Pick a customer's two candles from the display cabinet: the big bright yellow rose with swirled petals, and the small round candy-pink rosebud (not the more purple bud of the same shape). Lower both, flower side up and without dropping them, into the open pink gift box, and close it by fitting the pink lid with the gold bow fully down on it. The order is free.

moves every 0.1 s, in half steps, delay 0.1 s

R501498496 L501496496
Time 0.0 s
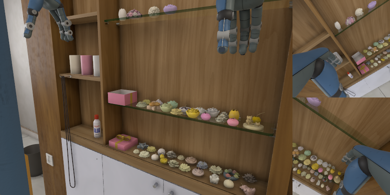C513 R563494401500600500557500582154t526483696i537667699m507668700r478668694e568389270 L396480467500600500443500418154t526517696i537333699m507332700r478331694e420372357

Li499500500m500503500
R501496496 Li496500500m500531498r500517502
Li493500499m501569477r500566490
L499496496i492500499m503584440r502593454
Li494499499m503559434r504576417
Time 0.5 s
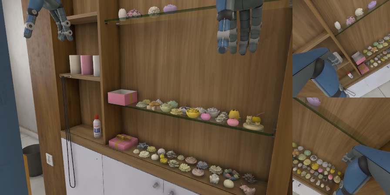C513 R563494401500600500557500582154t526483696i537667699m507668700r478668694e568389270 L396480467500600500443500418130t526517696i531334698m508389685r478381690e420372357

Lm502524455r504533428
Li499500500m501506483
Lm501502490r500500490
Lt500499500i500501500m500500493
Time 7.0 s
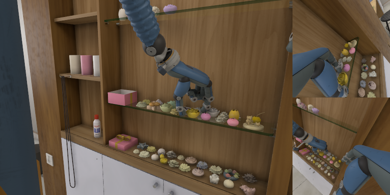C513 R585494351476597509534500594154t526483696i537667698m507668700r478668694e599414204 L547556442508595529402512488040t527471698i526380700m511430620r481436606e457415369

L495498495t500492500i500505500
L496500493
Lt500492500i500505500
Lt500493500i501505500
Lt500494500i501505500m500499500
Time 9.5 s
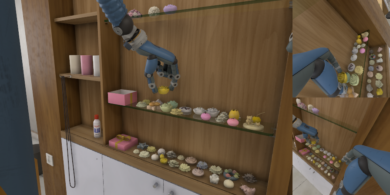C513 R585494350476597509534499594154t526483696i537667698m507668700r478668694e599414204 L513536469507595529402513483028t527461698i527386699m511428601r481432590e429401383

L384502588e467532541
L387502587502494500500e469534540
L389500587502494500500e472538538
L389500585e472542538
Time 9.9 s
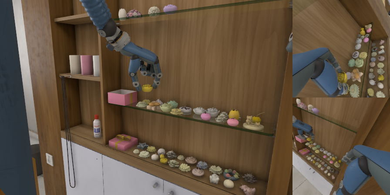C513 R585494351476597509534499594154t526483696i537667698m507668700r478668694e600414204 L495537484507595529403513480028t527461698i527386699m511428601r481432590e421404389

L387500587500494502500e474546537
L389500585501494502500
L395500580502494500500
L410500570502494500500
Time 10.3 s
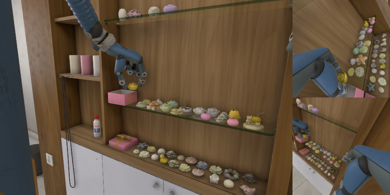C513 R585494351476597509534499594154t526483696i537667698m507668700r478668694e600414203 L477537498506596529403513478028t527461698i527386699m511428601r481432590e414409395

L429500552
L454496536502496500500
L475496516
hold
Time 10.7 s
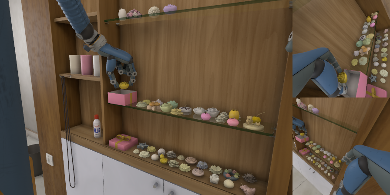C513 R584494351476597509534499594154t526483696i537667698m507668700r478668694e600414203 L468538505505595530404513476028t527461698i527386699m511428601r481432590e411413397

hold
R496496499 L496498499
hold
L499500498
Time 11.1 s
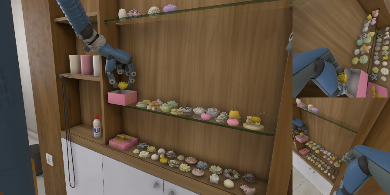C513 R584494351476597509534500594154t526483696i537667698m507668700r478668694e600414204 L467538506504595531404512475028t527461698i527386699m511428601r481432590e411412397

L501510496496504499500
L501524494
R498498500 L501540494
L500496500498502500500
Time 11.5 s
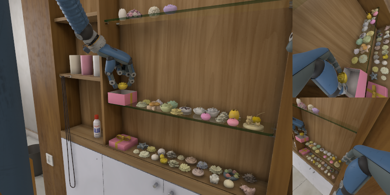C513 R585494350476597509534500594154t526483696i537667698m507668700r478668694e600414204 L467538505504595531404512475028t527461698i527386699m511428601r481432590e410412397

R496496499
R497496497
L499494498498500500500
L497494497
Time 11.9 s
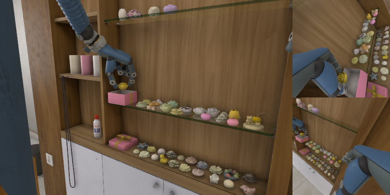C513 R584494351476597509534500594154t526483696i537667698m507668700r478668694e600414203 L468538506504595531404512476028t527461698i527386699m511428601r481432590e411412397

L499496498500500498500
L499498498506500500500
L501500496512502501500
L501500494514502503500
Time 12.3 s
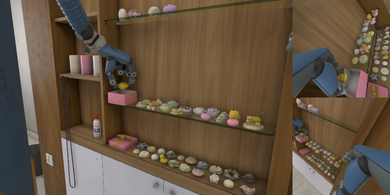C513 R584494351476597509534500594154t526483696i537667698m507668700r478668694e600414203 L468538506504595532404512476028t527461698i527386699m511428601r481432590e411412397

L501502494514500503500
L500506494
L499508496
L497512497
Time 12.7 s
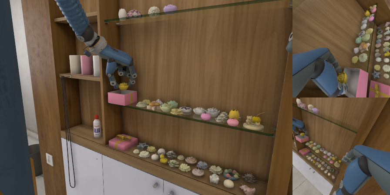C513 R584494350476597509534500594154t526483696i537667698m507668700r478668694e600414203 L468540506502592539404512477028t527461698i527386699m511428601r481432590e408410397

L496512499
L496512499
L497510497
L497512497
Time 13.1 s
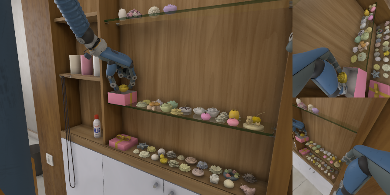C513 R584494351476597509534500594154t526483696i537667698m507668700r478668694e600414203 L468542506502592538404512477028t527461698i527386699m511428601r481432590e408412398

L497512495
L497512497
L497512497
L497512497
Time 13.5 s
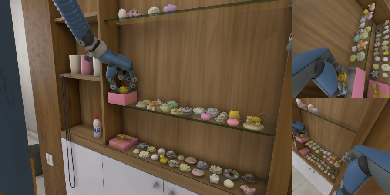C513 R584494351476597509534500594154t526483696i537667698m507668700r478668694e600414203 L468544506502592538404512477028t527461698i527386699m511428601r481432590e408413399

L499512498
L499512498
L499510498
L497512495
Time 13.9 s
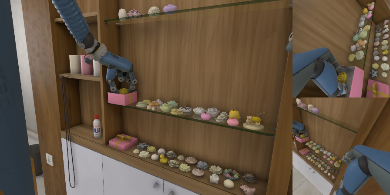C513 R584494351476597509534500594154t526483696i537667698m507668700r478668694e600414203 L468547506502592538403512477028t527461698i527386699m511428601r481432590e408415400

L497512495
L497512495
L497512497
L497510497
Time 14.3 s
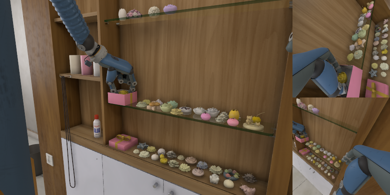C513 R584494351476597509534500594154t526483696i537667698m507668700r478668694e600414203 L468550506502592538404512477028t527461698i527386699m511428601r481432590e408417400

L497510497
L497510497
L499512498e503530511
L499512498e505532512
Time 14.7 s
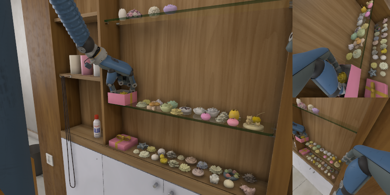C513 R584494351476597509534500594154t526483696i537667698m507668700r478668694e600414203 L468552506502592538403512477028t527460698i527386699m511428601r481432590e408418401

L497512497
hold
hold
L497502497
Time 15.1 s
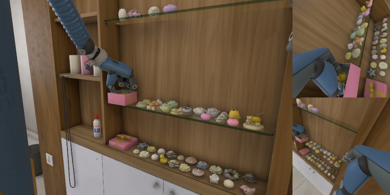C513 R584494350476597509534500594154t526483696i537667698m507668700r478668694e600414203 L468553506503592538404512477027t526460698i527386699m511428601r481432590e407420402

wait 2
L497500497502500499500
L497498497t501496500i500504500
L497494497t500501500i500499500
hold
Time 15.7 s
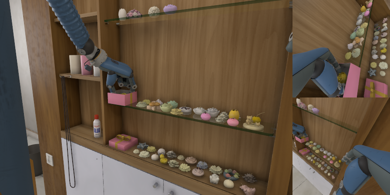C513 R584494351476597509534500594154t526483696i537667698m507668700r478668694e600414204 L468554506503592539403513477028t526461698i527386700m511428601r481432590e406420402

L499494498500500500500t500499500
hold
hold
Li500501500
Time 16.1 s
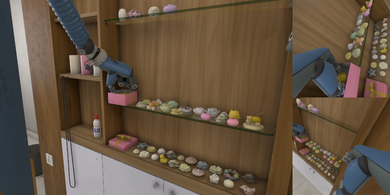C513 R584494351476597509534500594154t526483696i537667698m507668700r478668694e600414204 L468553506503592538403512477029t525462698i527385699m511428601r481432590e406420402

hold
Lt501499499
hold
Lt501498499
L497496497i500502500
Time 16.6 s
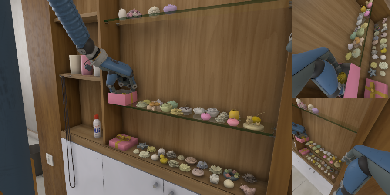C513 R584494351476597509534500594154t526483696i537667698m507668700r478668694e599414203 L468553506503592538403512477029t526461698i527385700m511428601r481432590e406420402

L495494495
L493494494t500498500
hold
hold
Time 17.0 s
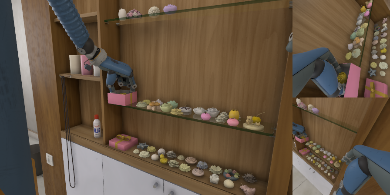C513 R584494351476597509534500594154t526483696i537667698m507668700r478668694e600414203 L468553506503592539403513477029t526462698i527385700m511428601r481432590e406419402

Li500502499
hold
hold
Lt500497500
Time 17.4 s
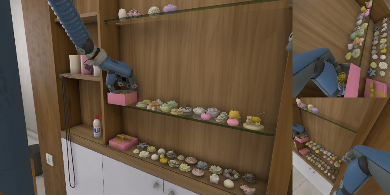C513 R584494351476597509534500594154t526483696i537667698m507668700r478668694e600414203 L468553506503592539403512477029t526462698i527385699m511428601r481432590e406419402

Lt499498500i500501500
Lt499499499
hold
Lt500499499i501501500
hold
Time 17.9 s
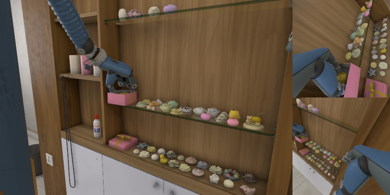C513 R584494351476597509534500594154t526483696i537667698m507668700r478668694e600414203 L468553505503592539403512477029t525462697i527385699m511428601r481432590e406419402

hold
Lt500501500i500499500
hold
Lt501502501i500498500
hold
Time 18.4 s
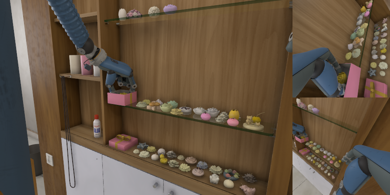C513 R584494351476597509534500594154t526483696i537667698m507668700r478668694e600414203 L468553506503592539403513477030t526462697i527385699m511428601r481432590e406419402

hold
Lt500502500i499497500
hold
hold
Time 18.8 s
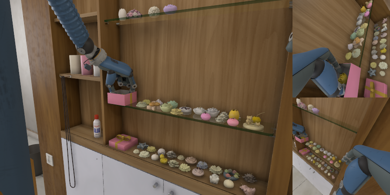C513 R584494351476597509534500594154t526483696i537667698m507668700r478668694e600414203 L468553505503592538403512477030t526462698i527384699m511428601r481432590e406419402

Lt500503500
L499498498i500496500
hold
hold
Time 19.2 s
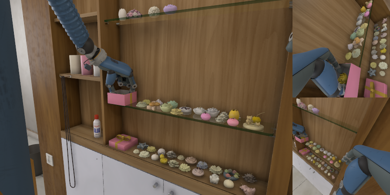C513 R584494351476597509534500594154t526483696i537667698m507668700r478668694e600414203 L468553505503592538403512477030t526462698i527385699m511428601r481432590e406419402

Lt500504500i499495501
hold
hold
L497498497t501503501i500500501m500502519r500504517
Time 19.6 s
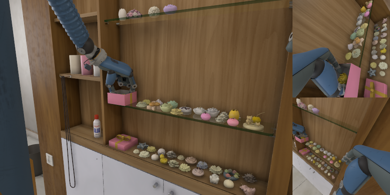C513 R584494351476597509534500594154t526483696i537667698m507668700r478668694e600414204 L468553505503592538403512477030t526463697i527385699m511428601r481432590e406419402

Lt501499500m500502518r500504516
Lt501495500i500504500m500500510r500501509
Lt501492499i500507499m500500495r500500496
Lt501496499i500506499m500501495r500500495
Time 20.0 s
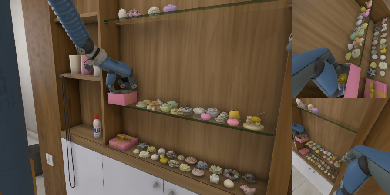C513 R584494351476597509534500594154t526483696i537667698m507668700r478668694e600414204 L468553505503592538403512477025t526459698i527388700m511430615r481435602e406419402

Lt500505500i500499500m500500504r500500504
Lt500506501i500498500m500501505
Lt500506501i500498500m500500504r500500505
Lm499499503
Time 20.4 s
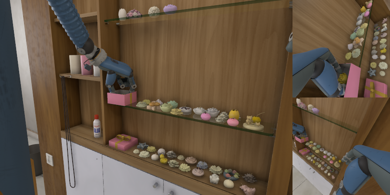C513 R584494351476597509534500594154t526483696i537667698m507668700r478668694e600414203 L468553505503592539403512477029t526464698i527387700m511432618r481435606e406419402

hold
L499496496
L497484495
L497470495m500499500
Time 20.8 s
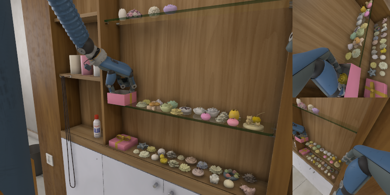C513 R584494351476597509534500594154t526483696i537667698m507668700r478668694e600414203 L468553505503592538403512477030t526465698i528387699m510431620r482435606e406419402

L497450497i499500500
L499436498t500499500
L499436498t500498500
L499446498
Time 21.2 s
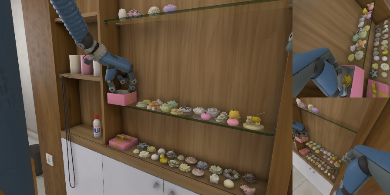C513 R584494351476597509534500594154t526483696i537667698m507668700r478668694e600414203 L468544505503592539403513477031t526465698i527386700m510430619r482435606e406413399

L497466497
hold
hold
L496496499
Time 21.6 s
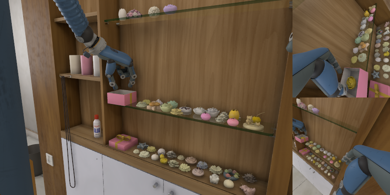C513 R585494350476597509534500594154t526483696i537667698m507668700r478668694e600414204 L468540505503592539403513477030t526464698i527386700m510430619r482435606e408410397

hold
hold
L495496497502494500500t500507500i499494500
L493498496502486500500t500515500i499485500
L489500495504476501500t500521500i499479500
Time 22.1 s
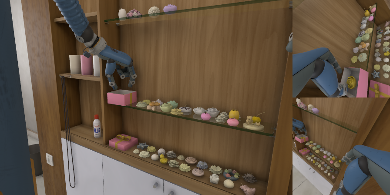C513 R584494351476597509534500594154t526483696i537667698m507668700r478668694e600414203 L468540505501592539404512474041t526471698i526379700m510430620r482435606e407409397

L486502490504468501500i500485500
L485502488505466503500
L485504486503468503500e562494477
L485504486505468505500
